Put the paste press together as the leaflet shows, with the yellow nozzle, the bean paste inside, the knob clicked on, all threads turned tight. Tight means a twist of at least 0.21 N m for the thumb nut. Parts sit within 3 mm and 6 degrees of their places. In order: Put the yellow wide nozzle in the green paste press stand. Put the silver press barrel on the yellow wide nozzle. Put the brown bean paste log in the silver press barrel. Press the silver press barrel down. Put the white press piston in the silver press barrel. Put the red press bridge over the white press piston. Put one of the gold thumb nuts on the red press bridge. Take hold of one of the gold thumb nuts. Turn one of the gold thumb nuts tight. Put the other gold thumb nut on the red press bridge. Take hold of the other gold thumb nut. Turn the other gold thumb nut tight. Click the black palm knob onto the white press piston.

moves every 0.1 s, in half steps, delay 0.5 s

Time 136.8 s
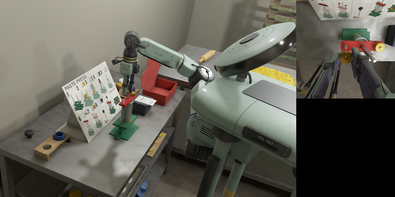C527 R491650554500600499537500593027e576621551

R500506500
hold
hold
hold
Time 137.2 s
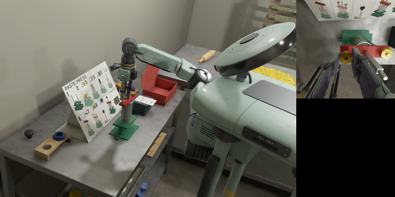C527 R490657554500600499537500593027e576624552

R500510500
R500520500
R501516502
R501508502502506499500
R500502500502544499500
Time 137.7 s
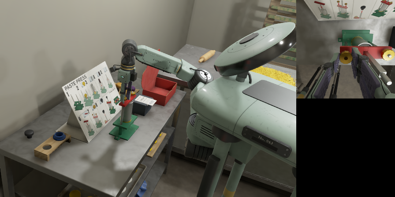C527 R490658554500600499537501593027e576624553

R500500500500584500500
R500500500500602500500
R500500500500606500500
R500500500500606500500
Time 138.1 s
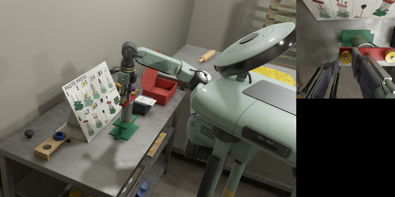C527 R490661554500600499538500593027e577626553

R500500500500606500500e505476488
R502500499500608500500e501496497
R502500499500606500500e500500500
R502500499500608500500e499504503
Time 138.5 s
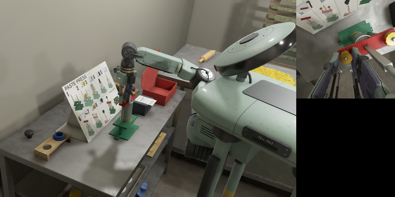C527 R490661554500600500584500554027e579619550

R502500499498608501500
R502500499498606501500e501482491
R502502499499598498510e499498498
R501500497499562498500
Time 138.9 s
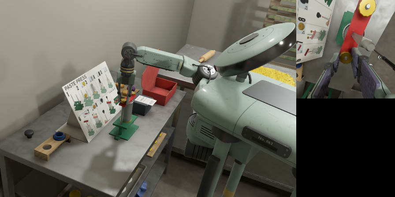C527 R490661555500600500598500478027e579616549

R501500497
hold
R500502500500492500500
R498500501500456500500
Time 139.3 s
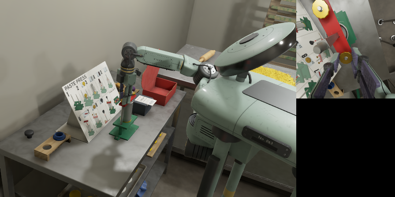C527 R490661555499600500553500415027e579615548

R500500500500414500500e493534517
R500500500500394500500
R500500500500394500500
R500500500500392500500
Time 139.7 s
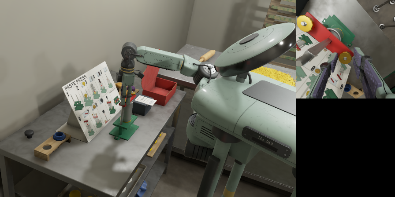C527 R490662554500600500537500407038e579615548

R500500500500394500500
R500500500500392500500e497508503
R500500500500392500500
R500500500501392502500e501492497
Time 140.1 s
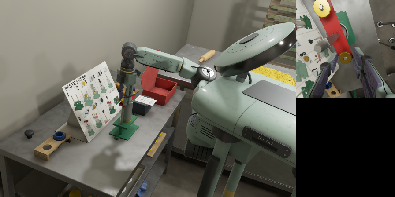C527 R490662554500600500584500446038e578622551

R500502500501390502500
R500500500502392499500e501494497
R500500500500394500500e499496498
R500498500500392500500e500500500
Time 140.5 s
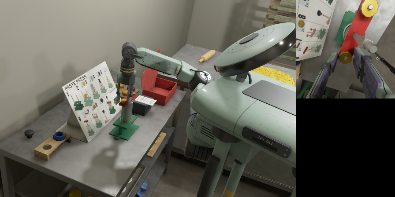C527 R490662555500600500598500522038e577626553

R500500500500392500500e502498499
R500500500500390500500
R500500500500390500500e502498499
R500500500500394500500e502498499
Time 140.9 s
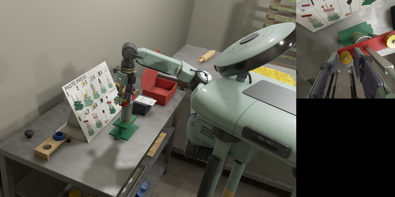C527 R490662554500600500552500585038e577625552

R500500500500394500500e501504502
R500500500500392500500e502498499
R501500502501394502500
R500500500501390502500e503494497
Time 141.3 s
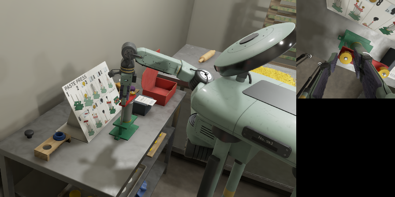C527 R490662554500600500474500596037e577625553

R500500500500400500500
R500500500502438499500
R500500500500476500500
R500500500
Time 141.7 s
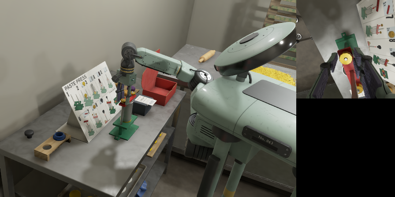C527 R490661554500600500413500549038e577626553

R500500500500500500487
hold
hold
hold
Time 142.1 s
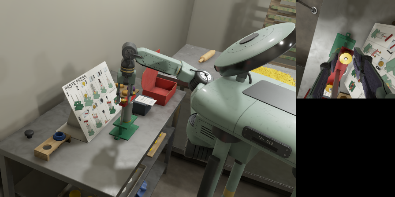C527 R490662554500600500400500493037e577626553

R500500500500508500500
R500500500500546500500
R500500500500586500495e507466487
R500500500500602500500
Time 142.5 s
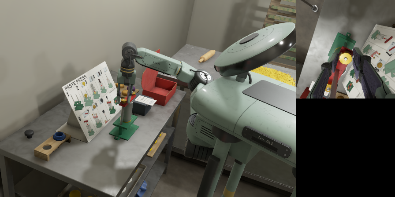C527 R490662554500600500400500492028e577626553

R500500500500606500500
R500500500500606500500
R500500500500608500500e500486494
R500500500500608500500
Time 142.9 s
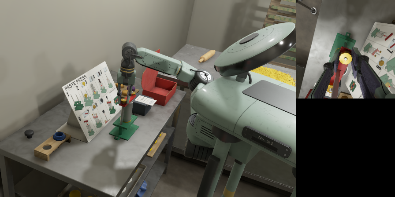C527 R490662554500600500401500516027e578623552

R500500500498606501500e499504503
R502500499498608501500e501502502
R502500499500608500500e500502500
R501500497499608498500e499498498
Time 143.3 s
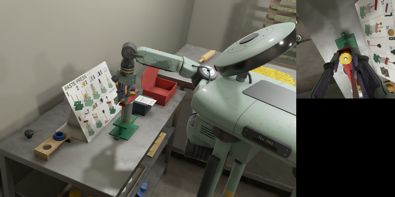C527 R490662555500600500442500581027e579617549

R499500498497610499500e498502501
R501500497498608501500e500500500
R501500497500608500500e499504503
R501500497498608501500e498500501
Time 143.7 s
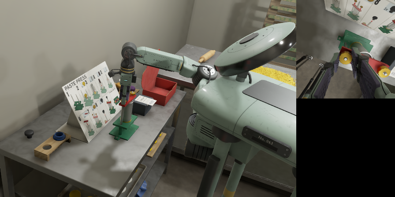C527 R490662555499600500517500599027e579616549

R499500498498610501500e499504503
R499500498497610499500e498502501
R499500498497608499500e499504503
R499500498500608500500e500500500
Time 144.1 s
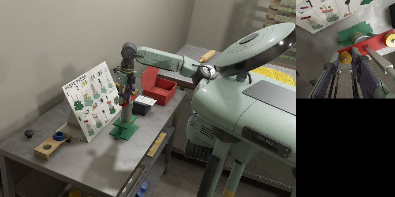C527 R490662555500600500583500556027e579616549

R499500498500606500500
R499500498500608500500e501494497
R499500498500602500500e500498500
R499500498498562501500
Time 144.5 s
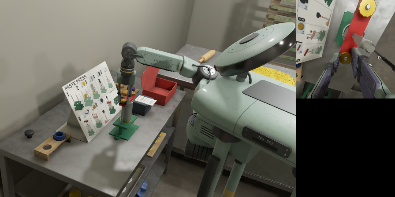C527 R490662555500600500598500478027e579617549

R499500498498522501500
hold
hold
R499500498500498500510
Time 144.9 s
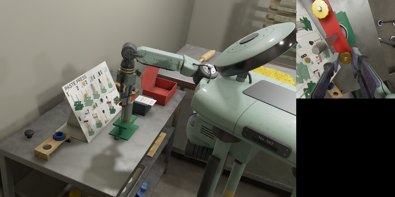C527 R490662555500600501553500415027e579615548

hold
hold
hold
R501500502500494500500
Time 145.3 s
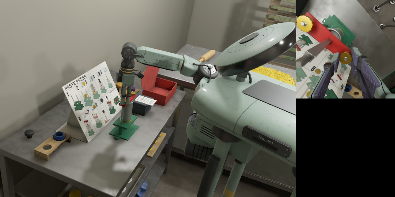C527 R490662555500600500536500407027e579615548

R501500502500456500500
R500500500500414500500
R500500500500394500500
R500500500500392500500
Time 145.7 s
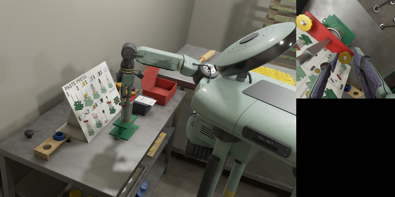C527 R490662554500600500537500407037e579615548

R500500500500392500500e490540516
R500500500500394500500
R500500500500394500500e499506503
R500500500502392499500
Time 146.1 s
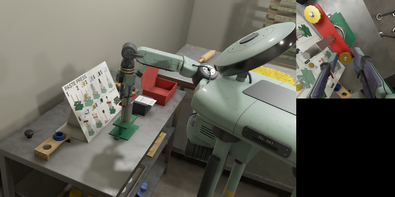C527 R490662554500600500571500430037e579619550

R500500500502394499500e500500500
R500502500500392500500e499496498
R500500500500392500500
R500498500500392500500e502498499
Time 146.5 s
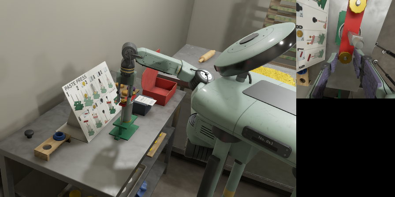C527 R490662554500600499600500503037e577625553

R500500500500394500500
R500500500500394500500e503492497
R500502500500392500500e502500499
R500500500500392500500e503494497
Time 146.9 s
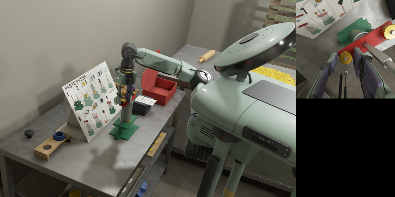C527 R490662554500600500567500574037e577626553

R500500500500392500500e504498499
R501498502500390500500e500500500
R500500500500392500500e502498499
R500500500500394500500
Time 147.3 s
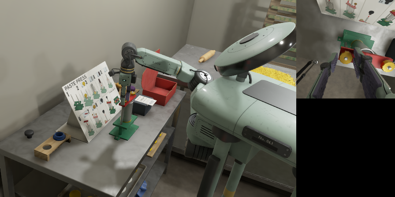C527 R490662554500600500494500600037e577625553

R500500500500392500500e500500500
R500500500500398500500e499494498
R500500500500436500500
R500500500500476500500
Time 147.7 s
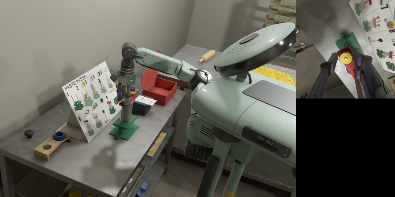C527 R490662555500600500424500565037e577625552

R500500500500496500500
R500500500500500500487
hold
hold
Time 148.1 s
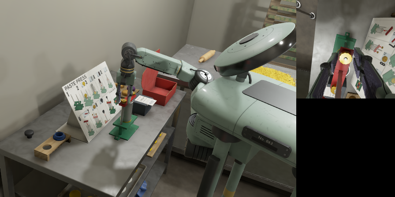C527 R490662554500600500400500497037e577625553

hold
hold
hold
R500500500500508500495
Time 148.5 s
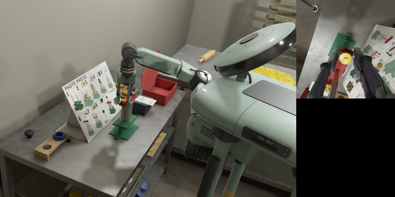C527 R490662554500600500400500492035e577625553

R500500500500544500500
R500500500500584500500
R500500500500604500500
R500500500500608500500
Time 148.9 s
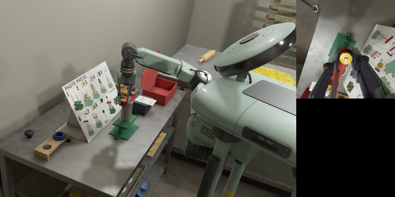C527 R490662554500600500400500492028e577625553

R500500500500608500500
R500500500500606500500e502486493
R500500500500608500500
R500500500500610500500e498500501
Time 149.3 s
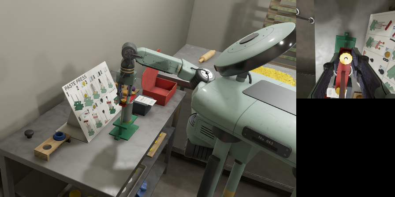C527 R490662554500600500409500543028e578621551

R500500500499608498500e498500501
R500500500499608498500e497506503
R500500500500606500500e500498500
R500500500500606500500e501504502
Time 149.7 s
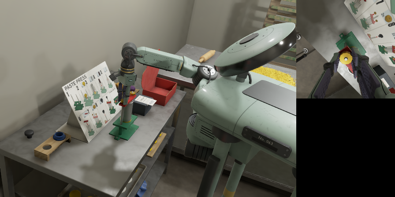C527 R490662554500600500468500595027e579616549

R502500499500610500500e501496497
R502500499500606500500e499506503
R502500499500608500500e500500500
R502500499498610501500e499506503
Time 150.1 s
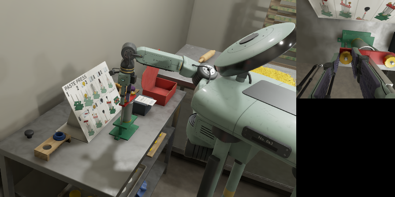C527 R490662554500600500545500589027e579616549

R502500499498610501500e499496498
R502500499498608501500e500498500
R502500499500608500500e499496498
R501500497499608498500e498502501
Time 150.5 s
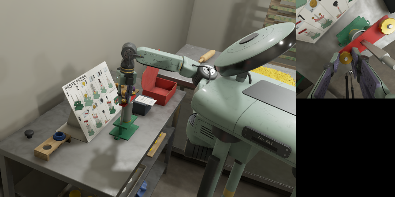C527 R490662555500600501596500529027e579617549

R501500497497610499500e500500500
R501500497498602501500
R501500497498564501500
hold
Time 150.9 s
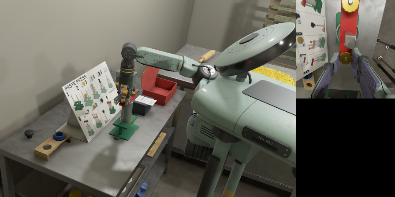C527 R490662555500600500587500451027e579616549

hold
R501500497499500498500
hold
hold
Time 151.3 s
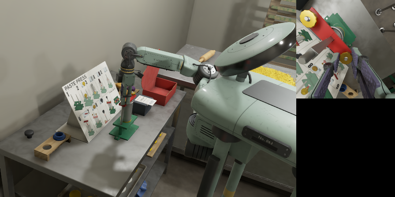C527 R490662555500600500538500407027e580614548

R500500500500500500500
hold
hold
hold
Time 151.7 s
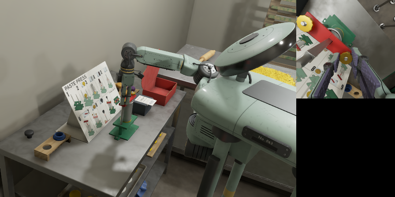C527 R490662555500600500535500407027e579614548

R500500500500500500510
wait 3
R500500500500496500500
R499500498500462500500
R501500497500420500500
R499500498500398500500
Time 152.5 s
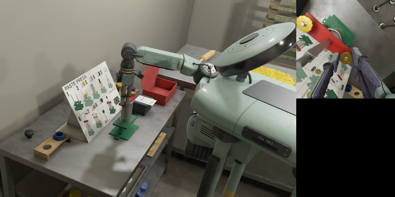C527 R490662555500600500535500406035e579614548

R500500500500394500500
R500500500500394500500e491540518
R500500500500392500500
R500502500500394500500e494522508
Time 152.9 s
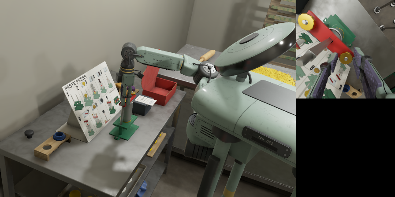C527 R490662554500600500553500415038e579616549

R500502500500392500500e498504501
R500500500500394500500
R500498500500392500500e501494497
R500500500500394500500
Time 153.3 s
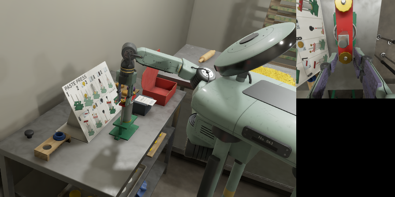C527 R490662554500600500598500478038e578624552

R500500500503392501500e504496499
R500502500501390502500e502496499
R501500502500390500500
R500500500500392500500e500500500
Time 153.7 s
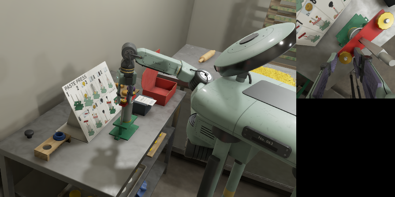C527 R490662554500600499583500556038e577625553

R500500500500392500500
R502498499500392500500e503494497
R500500500500392500500e501494497
R500500500500392500500e502498499
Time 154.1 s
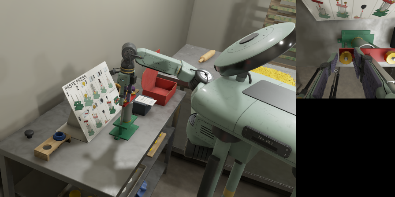C527 R490662554500600500518500598038e577626553

R500500500500392500500e500498500
R500500500500394500500e498502501
R500500500501394502500e501494497
R500500500501426502500
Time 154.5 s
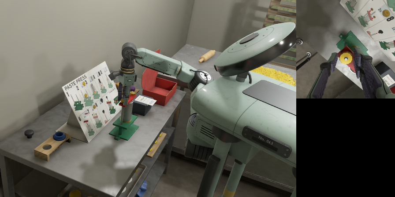C527 R490662554500600500442500582038e577625553

R500500500500470500500
hold
R500500500500500500487
hold
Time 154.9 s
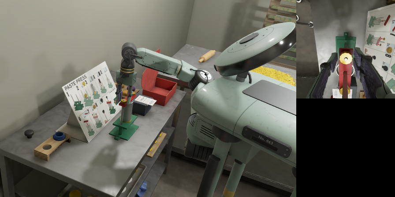C527 R490662554500600500401500515038e577625553

R500500500
hold
hold
hold
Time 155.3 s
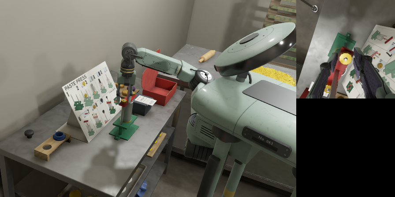C527 R490662554500600500400500492038e577625553

R498500501500504500495
R498500501500538500500
R498500501500578500500e507468487
R500500500500602500500
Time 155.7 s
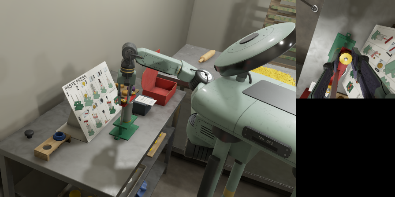C527 R490662554500600500400500492028e578625553

R500500500500610500500
R500500500500608500500e503474489
R501500502499606498500e499492496
R500500500499606498500e496498499
R500500500500606500500e498502501
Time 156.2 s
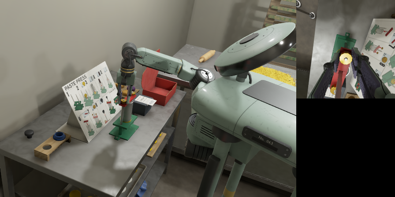C527 R490662554500600500405500530027e579620550

R500500500500608500500e500500500
R502500499500610500500e501502502
R502500499499608498500e501502502
R502500499499608498500e498502501
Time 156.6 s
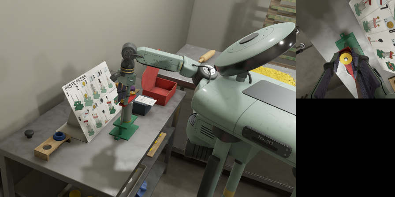C527 R490662554500600500455500589027e579617549

R502500499500610500500
R502500499500608500500e502500499
R502500499497606499500e501502502
R502500499497608499500e499508504
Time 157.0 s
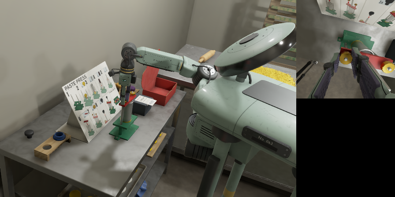C527 R490662555500600500533500594027e579617549

R501500497500606500500e502498499
R501500497500610500500e501506502
R501500497500608500500e502500499
R501500497498608501500e499506503
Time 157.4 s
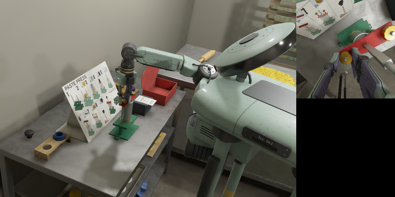C527 R490662555500600501591500541027e579616549

R501500497498606501500
R499500498498606501500e503478489
R499500498500572500500
R499500498500530500500
